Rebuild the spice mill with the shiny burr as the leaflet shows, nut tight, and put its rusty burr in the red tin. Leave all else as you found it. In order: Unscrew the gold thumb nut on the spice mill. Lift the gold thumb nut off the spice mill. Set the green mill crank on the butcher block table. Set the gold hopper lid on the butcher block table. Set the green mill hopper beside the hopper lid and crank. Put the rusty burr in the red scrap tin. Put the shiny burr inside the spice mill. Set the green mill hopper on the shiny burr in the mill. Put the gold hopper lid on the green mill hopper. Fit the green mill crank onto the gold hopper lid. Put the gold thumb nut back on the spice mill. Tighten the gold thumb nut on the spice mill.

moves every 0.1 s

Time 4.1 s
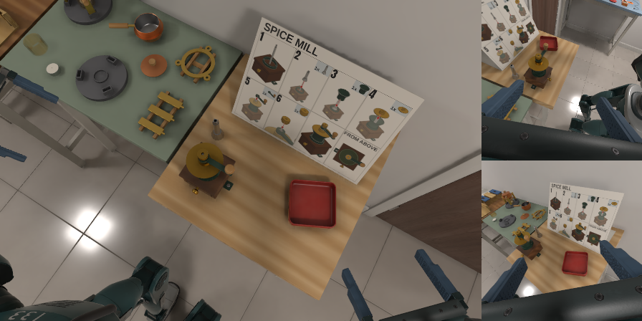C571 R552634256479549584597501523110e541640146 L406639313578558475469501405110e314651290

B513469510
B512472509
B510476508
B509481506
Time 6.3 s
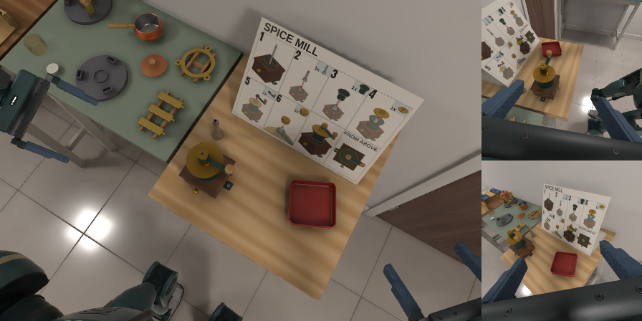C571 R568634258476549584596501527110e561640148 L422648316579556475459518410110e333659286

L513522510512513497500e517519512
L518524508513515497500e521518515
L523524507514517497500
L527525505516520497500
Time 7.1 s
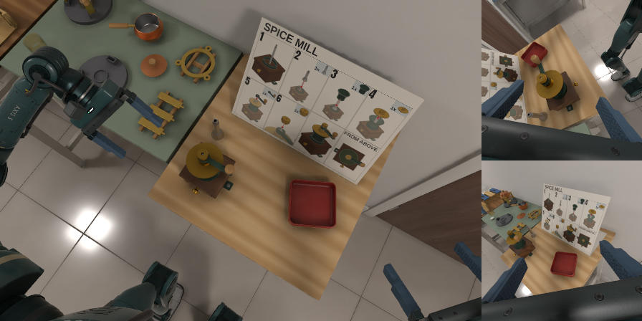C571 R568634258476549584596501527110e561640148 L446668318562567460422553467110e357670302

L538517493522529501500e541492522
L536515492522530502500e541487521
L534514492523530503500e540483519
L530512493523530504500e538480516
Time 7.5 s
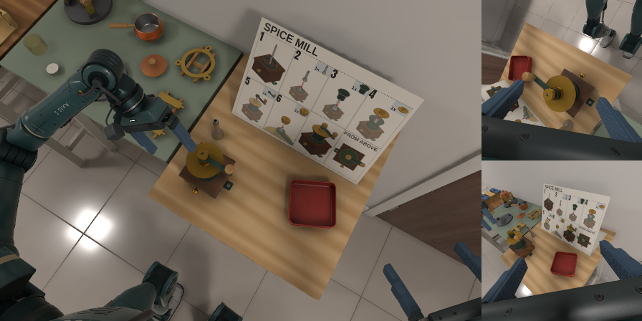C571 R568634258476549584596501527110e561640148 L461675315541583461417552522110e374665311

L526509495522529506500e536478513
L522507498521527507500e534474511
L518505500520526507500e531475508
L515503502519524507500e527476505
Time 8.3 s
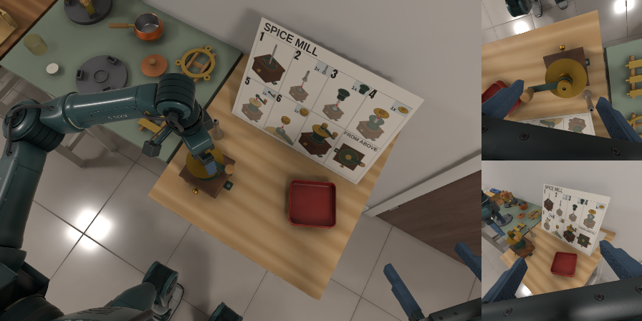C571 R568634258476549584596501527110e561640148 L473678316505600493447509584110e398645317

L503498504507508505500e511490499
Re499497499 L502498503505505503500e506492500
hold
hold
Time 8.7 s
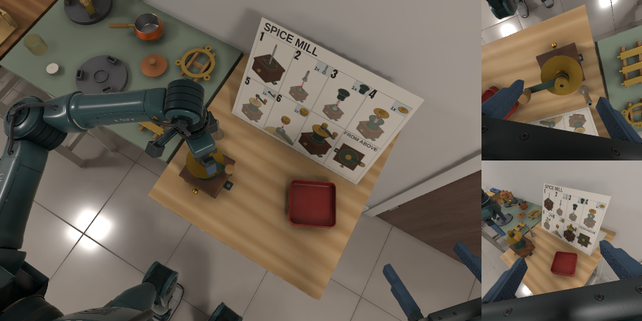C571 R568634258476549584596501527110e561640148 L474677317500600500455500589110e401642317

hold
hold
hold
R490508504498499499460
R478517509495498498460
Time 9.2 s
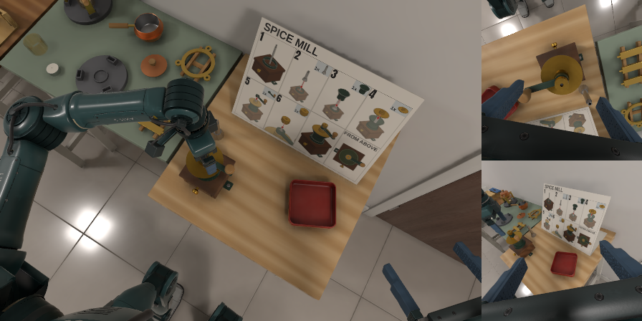C571 R566635259476550583596501527109e561640148 L474677317500600500454500589110e401642317

R468525514492497497460
R462530516491496496460
R459532517490496496460
R459532517490496496464
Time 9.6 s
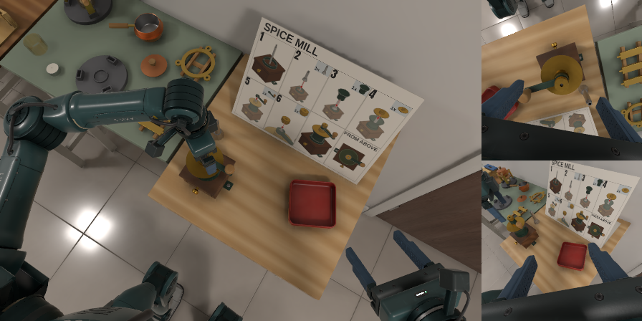C571 R551647265475562575595500532073e564643156 L474677317500600500454500589110e401642317

R459532518490496496500
R459532518490496496500
R459531517491496496500
R459531517491496496500
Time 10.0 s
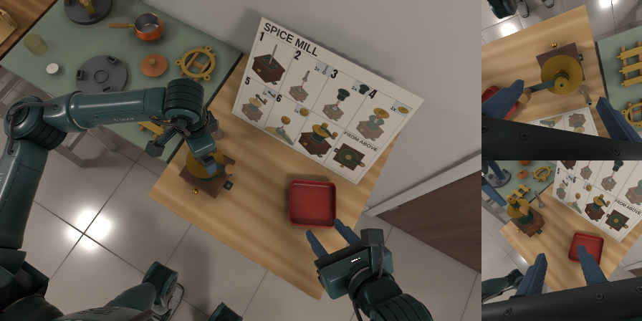C571 R534661272475573563592499538046e568649172 L474677317500600500454500589110e401642317

R459532517490496496500
R459531517490497496500
R462529515491497496500e495506547
R466526513492497496500
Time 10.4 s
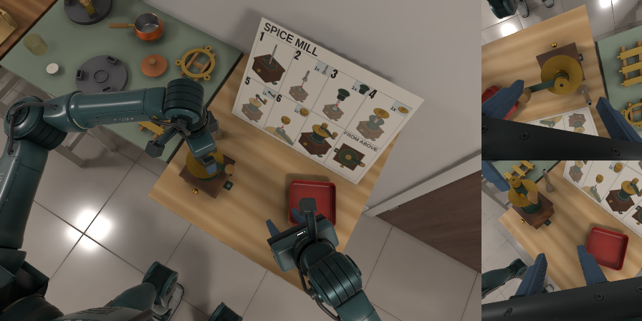C571 R516674279476583551590499543046e567654192 L474677318500600500454500589110e401642317

R475519510494497497500
R483513507496498499500
R492507504
R497502501
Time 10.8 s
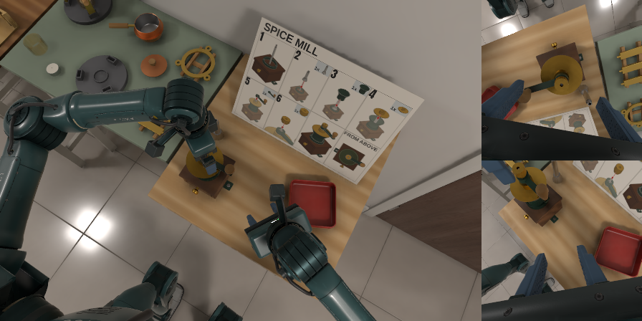C571 R508680283477587544589500546046e565656202 L474677318500600500454500589110e401642317

R500500500500500500500
hold
L500500500500500500460
hold
hold
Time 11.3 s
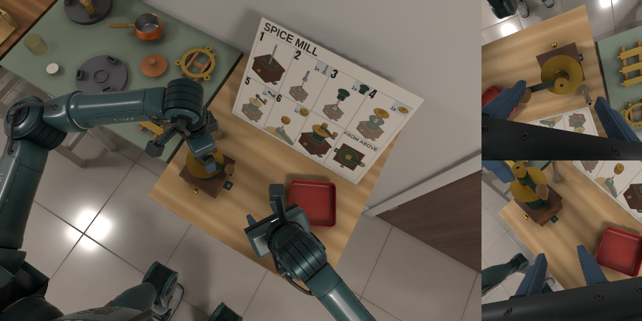C571 R508680283477587544589500546046e565656202 L474677317500600500454500589100e401642317

hold
hold
hold
hold
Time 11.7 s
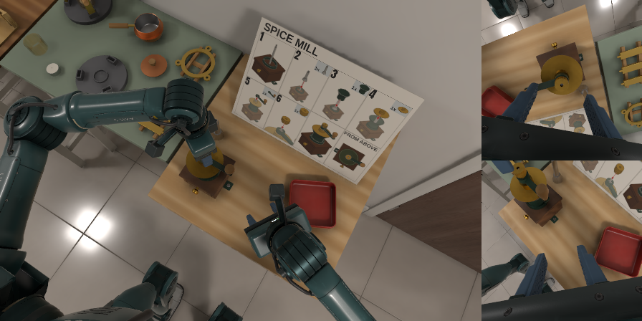C571 R508680283477587544589500546046e565656202 L474677317500600500454500589070e401642317

hold
L500500500500501500468
L500504500500505500500e498495501
L501509500500509500500e496494501
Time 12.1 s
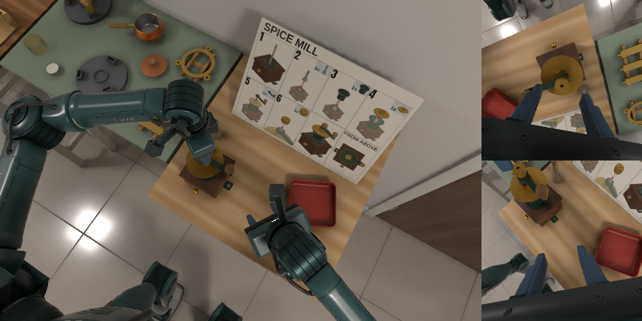C571 R508680283477587545589500546046e565656202 L474678317500600500459500591052e401641317

L501513501500513500500e497498501
L501515501500516500500
L500514501500515500500
L500513500500512500500
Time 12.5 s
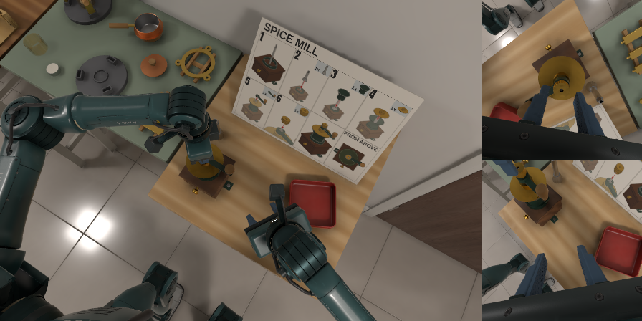C571 R508680283477587544589500546046e565656202 L474684318500600500478500598038e400642317

L500516500500507500500
L500518500
L500512500
hold
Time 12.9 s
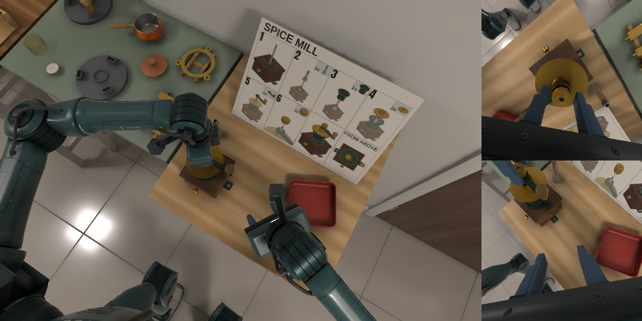C571 R508680283477587544589500546046e565656202 L474690318500600500483500598038e399645317

L500500500
L500500500500500500477
hold
hold
L500500500
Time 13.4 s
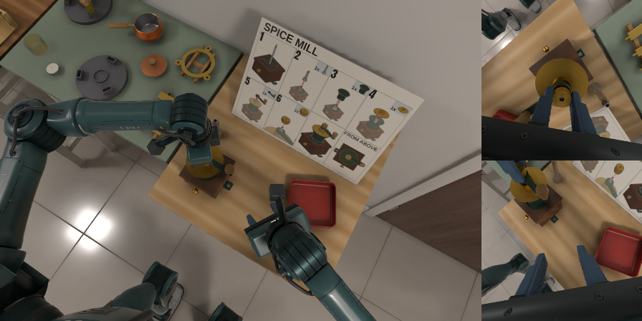C571 R508680283477587545589500546046e565656202 L474690318500600500483500598025e399645317

hold
hold
L500500500500477500500
L500500500500454500500
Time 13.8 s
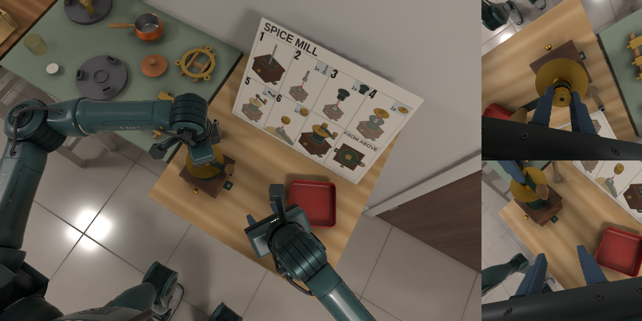C571 R508680283477587544589500546046e565656202 L474690318500600500462500592025e399645317

L500500500500443500500
L500500500499443499500
L500500500499443499500
L500500500500443500500
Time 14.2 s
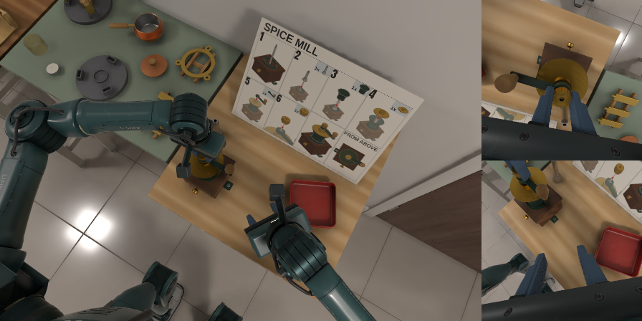C571 R508680283477587544589500546046e565656202 L474690318500600500410500544024e399646317

L500500500500443500500
L500500500499444499500
L500500500499444500500
L500500500500443500500
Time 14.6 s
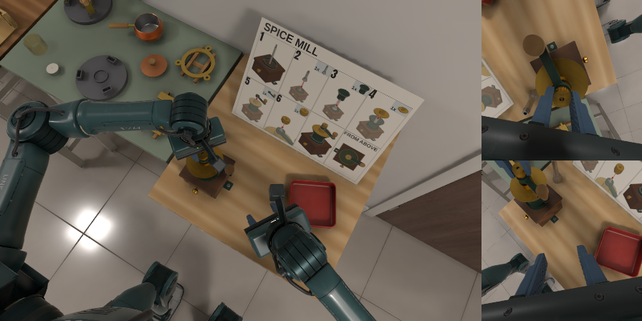C571 R508680283477587544589500546046e565656202 L474690318500600500411500454024e400647317

L501500500500443500500
L501500500500443500500
L501500500500443499500
L501500500500444499500
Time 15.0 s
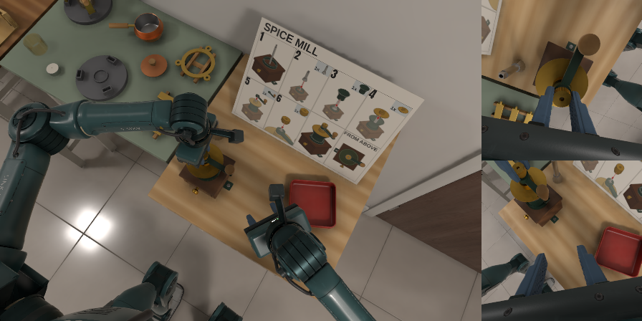C571 R508680283477587544589500546046e565656202 L474690318500600500475500403024e400648317

L501500500500444500500
L501500500500443500500
L501500500500443500500
L501500500500443500500
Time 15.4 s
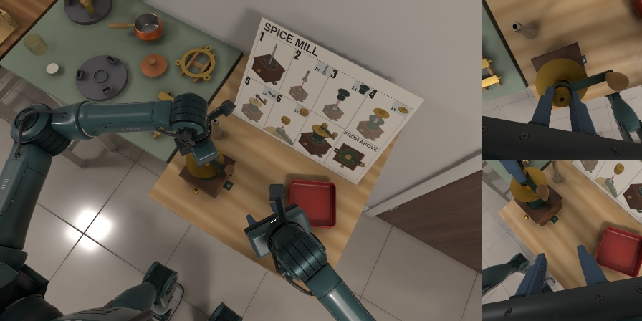C571 R508680283477587544589500546046e565656202 L474690318500600500554500416024e400649317

L501500500500444499500e497492501
L501500500500444499500
L501500500500443500500
R500500500 L501500501499443500500
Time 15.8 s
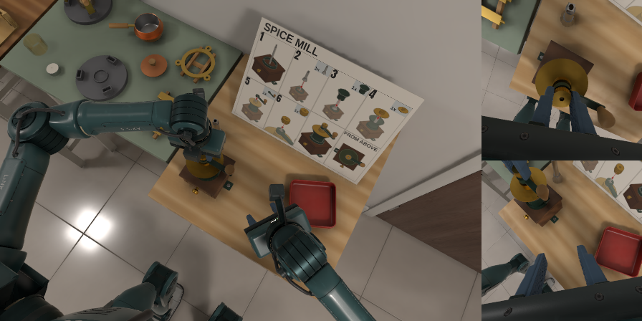C571 R508680283477587544589500546046e565656202 L474690318500600500599500483024e400647317

L501500501499444499500
L500500501500443500500
L500500501500443500500
L500499501500443499500
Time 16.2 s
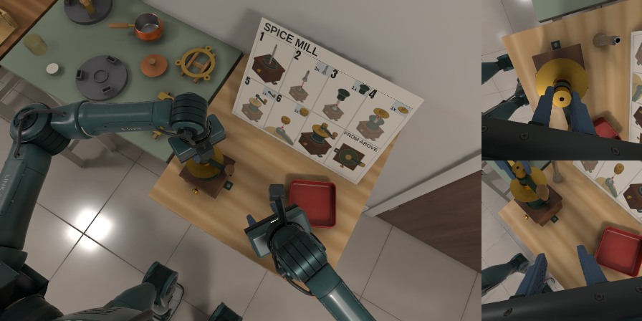C571 R508680283477587544589500546046e565656202 L474690318500600500585500553024e400648317

L500499500500443500500
L500499500500447500500
L500500500500467500500
L500500500500488500500
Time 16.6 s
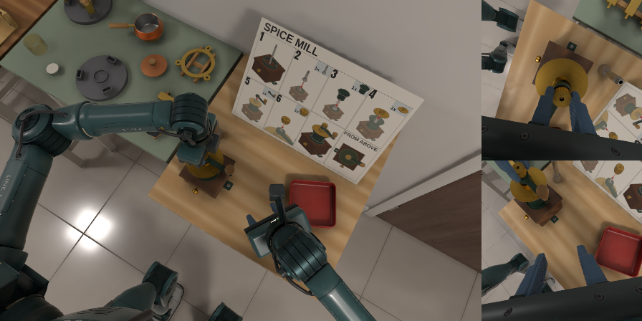C571 R508680283477587544589500546046e565656202 L474689318500600500530500595024e400649317

hold
hold
L500500500500500500510
hold
hold
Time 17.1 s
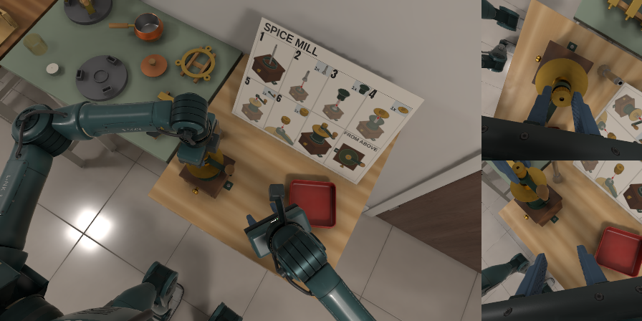C571 R508680283477587544589500546046e565656202 L474689318500600500530500596035e400649317

hold
L500500500500504500500
L500500500500523500500
L500500500500543500500
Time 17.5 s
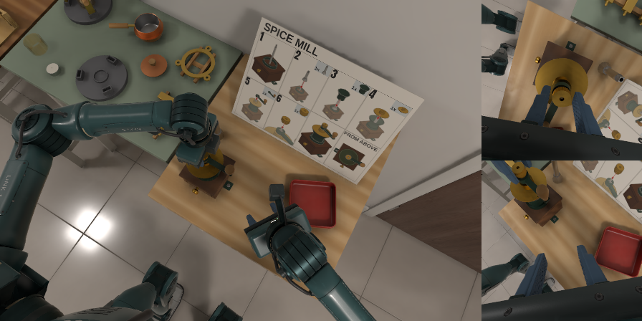C571 R508680283477587544589500546046e565656202 L474689318500600500542500591034e400649317

L500500500500554500500
L500500500500556500500
L500499501500557500500
L500499501500556499500
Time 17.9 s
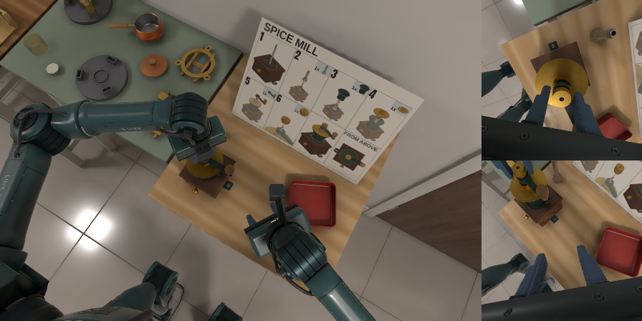C571 R508680283477587544589500546046e565656202 L474689318500600499595500532034e400648317

L500500500500556499500
L500501499501557500500
L500500499501557500500
L500500500500556500500
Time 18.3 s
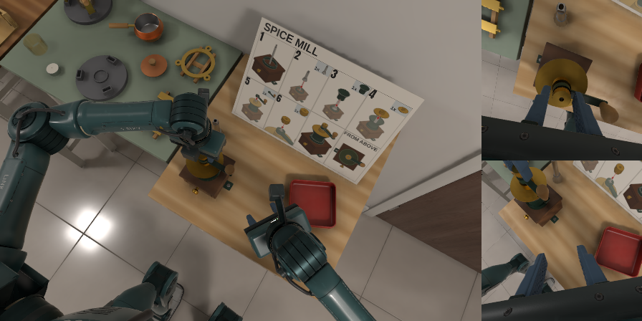C571 R508680283477587544589500546046e565656202 L474689318500600500588500452034e400647317

L500500500500556500500
L500500500501556500500
L500500500501557500500
L500500501500557500500
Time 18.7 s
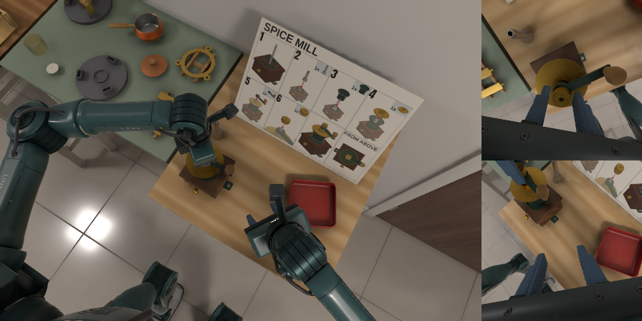C571 R508680283477587544589500546046e565656202 L474689318500600500524500403034e400646317

L500500500500556500500
L500500500500556500500
L500500500500556500500
L500500500500556500500
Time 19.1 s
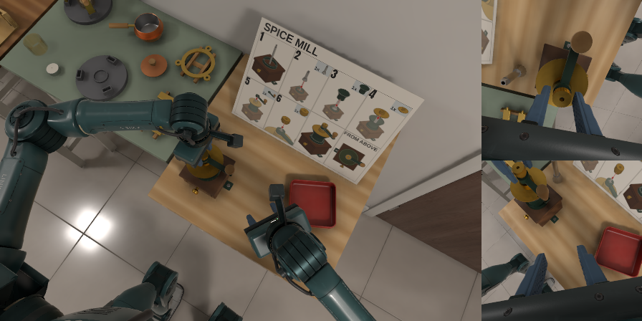C571 R508680283477587544589500546046e565656202 L474689318500600500445500416034e399646317

L500500500500556500500
L500500500500557500500
L500500500500557500500
L500500500500556500500
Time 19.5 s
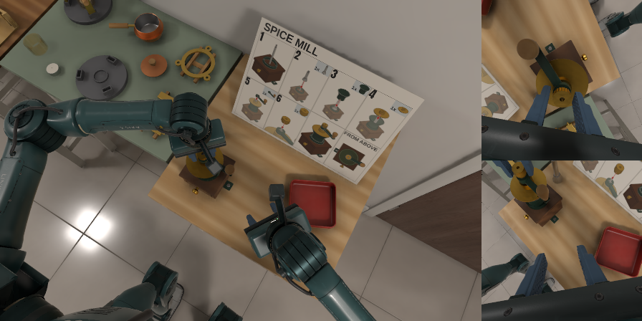C571 R508680283477587544589500546046e565656202 L474689318500600500401500484034e399645317

L500500500500556500500
L500500500501556500500
L500500500501557500500
L500500500500557500500
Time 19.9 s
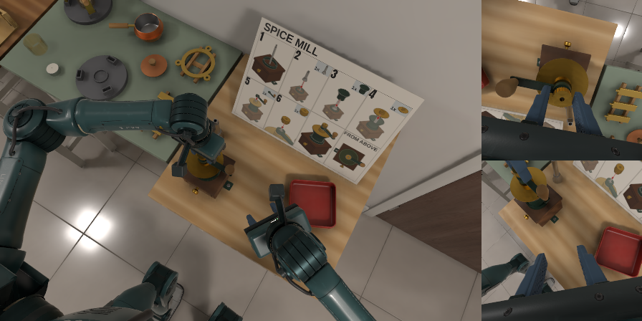C571 R508680283477587544589500546046e565656202 L474689318500600500421500562034e399645317

L500500500500556500500
L500500500500552500500
L500499500500533500500
L500500500500513500500
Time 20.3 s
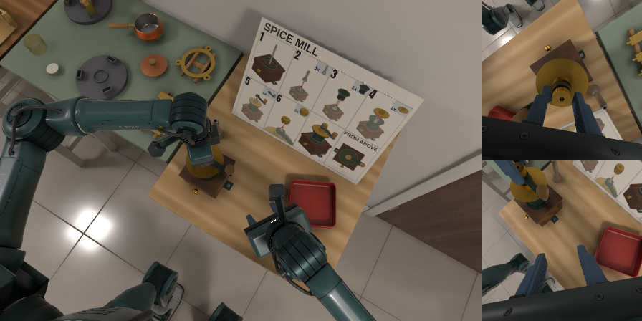C571 R508680283477587544589500546046e565656202 L474689318500600499476501597034e399644317

L500500500
L500500500500500500481
hold
hold
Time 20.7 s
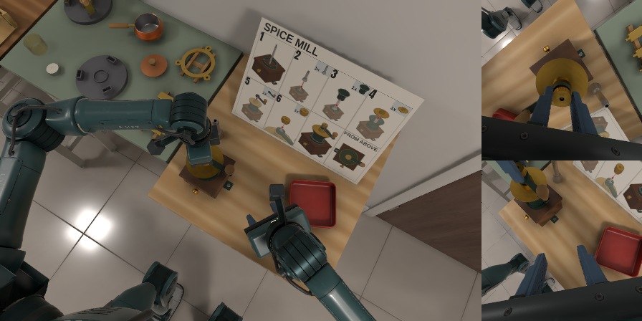C571 R508680283477587544589500546046e565656202 L474689318500600499481501598025e399644317

hold
L500500500500496500500
L500500500500477500500
L500500500500456500500
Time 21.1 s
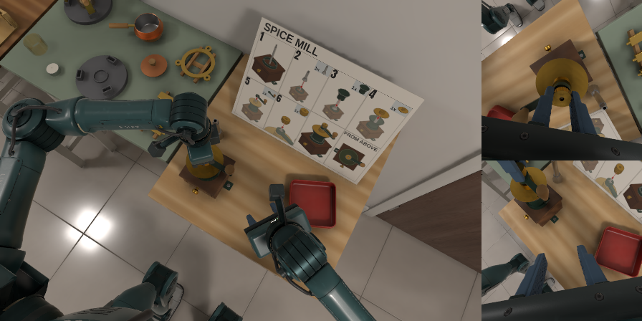C571 R508680283477587544589500546046e565656202 L474689318500600499468501595025e399644317

L500500500500446500500
L500500500500444500500e501498500
L500500500500443500500
L500500500500443500500
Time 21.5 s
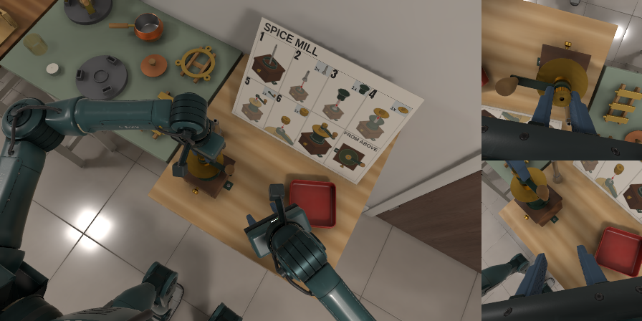C571 R508680283477587545589500546046e565655202 L474689318500600500409500542025e399644317

L500500500499444500500
L500500500499444500500
L500500500500443500500
L501500500500443500500
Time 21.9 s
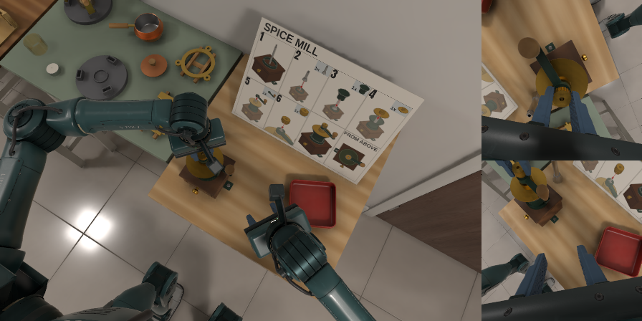C571 R508680283477587544589500546046e565656202 L474689318500600500404500472025e399645317

L501500500500444500500
L501500500500444499500
L501500500500443499500
L501500500500443500500
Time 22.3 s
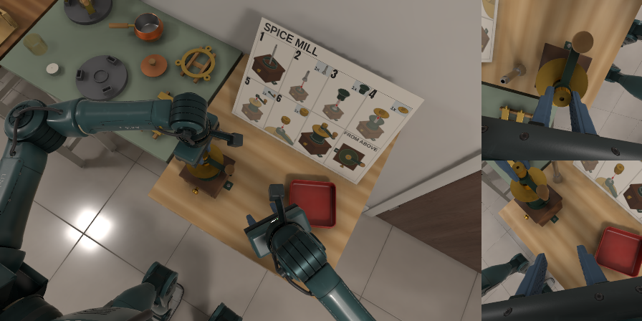C571 R508680283477587544589500546046e565656202 L474689318500600500466500406025e399646317

L501500500500444500500
L501500500500444499500
L501500500500443499500e500500500
L501500500499443500500
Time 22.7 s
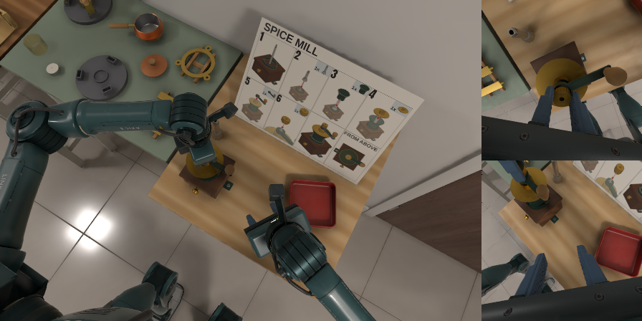C571 R508680283477587544589500546046e565655202 L474689318500600500536500407025e400646317

L501500500499444500500
L501500500500444499500
L501500500500444499500
L501500500500443500500
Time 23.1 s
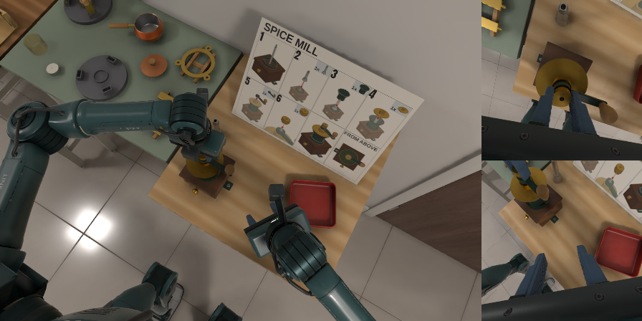C571 R508680283477587544589500546046e565655202 L474689318500600500593500464025e400647317

L500500500499443500500
L500500500499444499500
L500500500500444500500
L500500500500443500500
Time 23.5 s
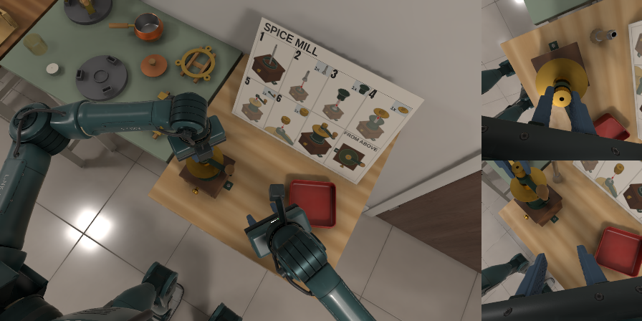C571 R508680283477587544589500546046e565655202 L474689318500600500585500553024e400648317

L500500500500443500500e501500500
L500500500500447500500
L500500500500467500500
L500500500500488500500
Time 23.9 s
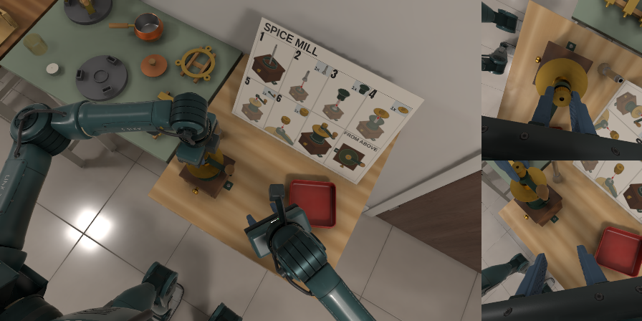C571 R508680283477587544589500546046e565655202 L474689318500600500531500595024e400648317

hold
hold
L500500500500500500510
hold
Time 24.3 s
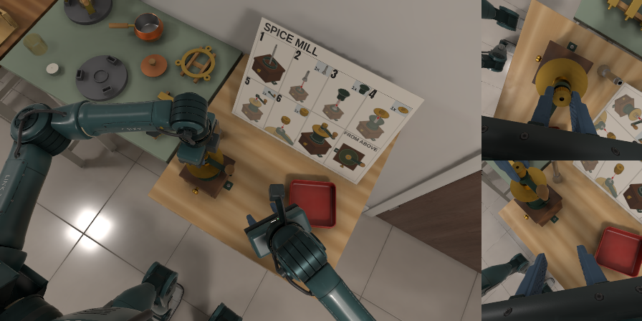C571 R508680283477587544589500546046e565655202 L474689318500600500529500596030e400649317

hold
hold
L500500500500504500500
L500500500500523500500
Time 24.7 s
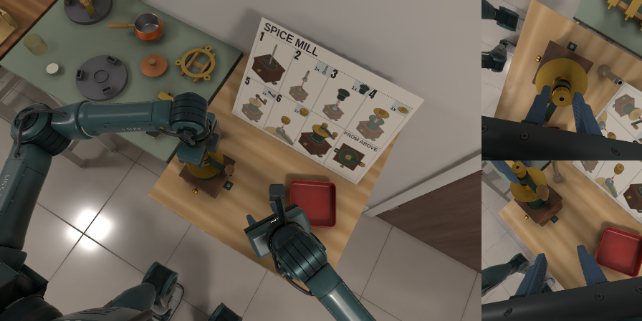C571 R508680283477587544589500546046e565655202 L474689318500600500531500595034e400649317

L500500500500543500500
L500500500500554500500
L500500501500556500500
L500500501500557500500
